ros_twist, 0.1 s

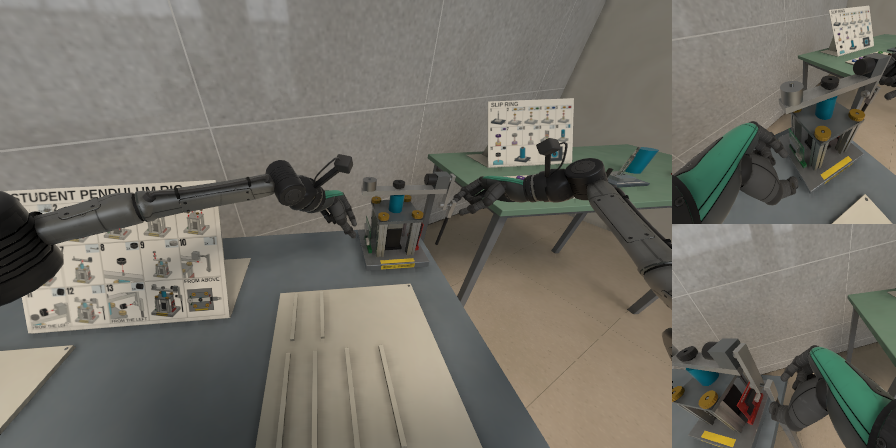R 736 -250 911, -5 75 -66, 100 9 2, 20, tips 15 22 124, 15 71 126, 6 44 74, -10 40 66, -21 39 60. L 650 25 891, -1 -51 -86, -100 1 1, 18, tips 15 -24 124, 15 -70 126, 6 -44 74, -10 -40 66, -22 -39 59. Base. Head 6 21. Camera 202 10 1211, 82 10 -57, 10 -99 -3

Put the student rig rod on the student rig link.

right_twist: {linear: {x: 0.000, y: 0.041, z: -0.031}, angular: {x: 0.00, y: 0.00, z: 0.00}}
right_gripper: {position: 0.018}
right_thumb: {thumb_x: 0.000, thumb_y: 0.022, thumb_z: 0.009}
right_index: {index_x: 0.005, index_y: -0.018, index_z: 0.004}
right_middle: {middle_x: 0.000, middle_y: 0.000, middle_z: 0.000}
right_ring: {ring_x: 0.000, ring_y: 0.000, ring_z: 0.000}
right_little: {little_x: 0.000, little_y: 0.000, little_z: 0.000}
left_twist: {linear: {x: 0.000, y: 0.000, z: 0.000}, angular: {x: 0.00, y: 0.00, z: 0.00}}
left_gripper: {position: 0.018}
left_thumb: {thumb_x: 0.000, thumb_y: 0.000, thumb_z: 0.000}
left_index: {index_x: 0.000, index_y: 0.000, index_z: 0.000}
left_middle: {middle_x: 0.000, middle_y: 0.000, middle_z: 0.000}
left_ring: {ring_x: 0.000, ring_y: 0.000, ring_z: 0.000}
left_little: {little_x: 0.000, little_y: 0.000, little_z: 0.000}
cmd_vel: {linear: {x: 0.000, y: 0.000}, angular: {z: 0.00}}
head: {pan: 0.00, tilt: 0.00}
